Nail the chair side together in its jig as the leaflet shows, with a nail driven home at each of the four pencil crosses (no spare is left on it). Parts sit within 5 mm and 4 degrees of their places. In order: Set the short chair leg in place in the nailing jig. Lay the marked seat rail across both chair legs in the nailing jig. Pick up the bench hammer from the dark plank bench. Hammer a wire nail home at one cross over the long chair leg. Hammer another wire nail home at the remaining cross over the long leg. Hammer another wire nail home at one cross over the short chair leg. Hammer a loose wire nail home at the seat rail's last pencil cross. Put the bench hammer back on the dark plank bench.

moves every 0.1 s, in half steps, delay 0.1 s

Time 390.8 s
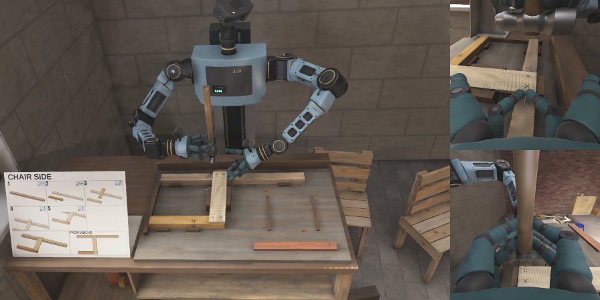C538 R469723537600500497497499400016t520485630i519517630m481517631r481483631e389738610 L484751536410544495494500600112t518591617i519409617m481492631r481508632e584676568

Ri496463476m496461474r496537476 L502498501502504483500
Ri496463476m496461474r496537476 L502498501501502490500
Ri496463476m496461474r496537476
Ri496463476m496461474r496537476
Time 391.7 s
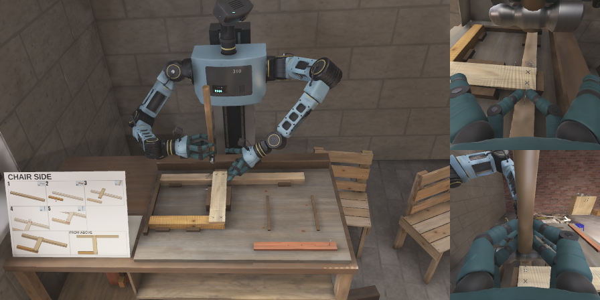C538 R469723537600500497497499400016t520485630i519517630m481517631r481483631e389738610 L485751536415553497496500600112t518591617i519409617m481488631r481512632e579670567

Ri496463476m496461474r496537475
Ri496463476m496461474r496537476
Ri496463476m496461474r496537476
Ri496463476m496461474r496537475
Ri496463476m496461474r496537475
Ri496463476m496461474r496537475
Ri496463476m496461474r496537476
Ri496463476m496461474r496537475
Ri496463476m496461474r496537475
Ri496463476m496461474r496537475
Ri496463476m496461474r496537475
Ri496463476m496461474r496537475 L500500503500502500500
Ri496463476m496461474r496537475 L499502502500506500500
Ri496463476m496461474r496537475 L497504503500512500500
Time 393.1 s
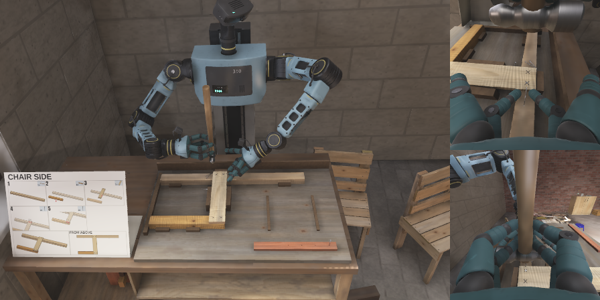C538 R469723537600500497497499400016t520485630i519517630m481517631r481483630e389738610 L485751536415553497497500600112t518591617i519409617m481486631r481514632e579670567

Ri496463476m496461474r496537475 L497508503500516500500e476506488
Ri496463476m496461474r496537475 L496510505500518500500e479510487
Ri496463476m496461474r496537475 L497510503500516500500e479512487
Ri496463476m496461474r496537475 L497510503500512500500e485512490
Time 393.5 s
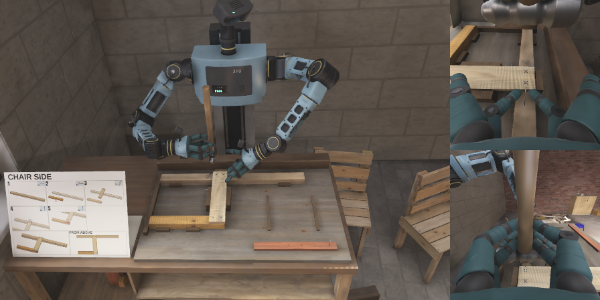C538 R469723537600500497497499400016t520485630i519517630m481517631r481483630e389738610 L484753536415553505505500600112t518591617i519409617m481486631r481514632e576670566

Ri496463476m496461474r496537475 L499508502e492510493
Ri496463476m496461474r496537475 L500508503e494510495
Ri496463476m496461474r496537475 L499508504
Ri496463476m496461474r496537475 L497508503m500498501
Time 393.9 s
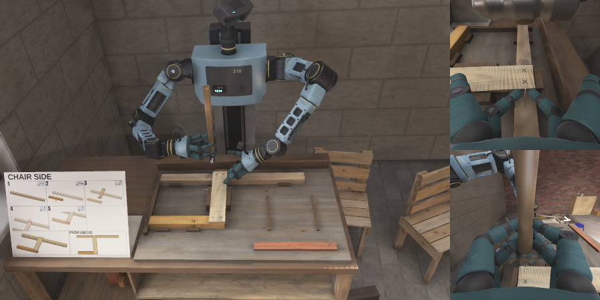C538 R469723537600500497497499400016t520485630i519517630m481517631r481483630e389738610 L484754536416553509511500599112t518591617i519409617m481487631r481514632e574671565

Ri496463476m496461474r496537475 Lm500497501
Ri496463476m496461474r496537475 Lm500496502
Ri496463476m496461474r496537475 Lm500495502
Ri496463476m496461474r496537475 Lm500493503r500499499
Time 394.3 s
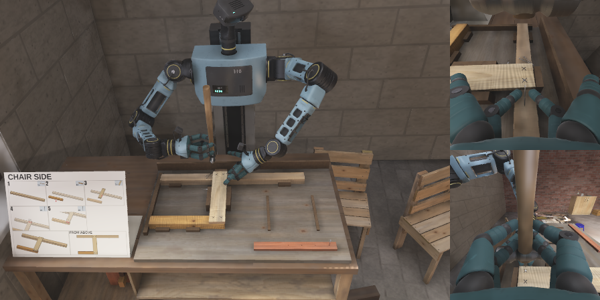C538 R469723537600500497497499400016t520485630i519517630m481517631r481483630e389738610 L484755536416553509511500599112t518591617i519409617m481487631r481514632e574672564

Ri496463476m496461474r496537475 Lm500492503
Ri496463476m496461474r496537475 Lm500491503
Ri496463476m496461474r496537475
Ri496463476m496461474r496537475 L499498502m500491503
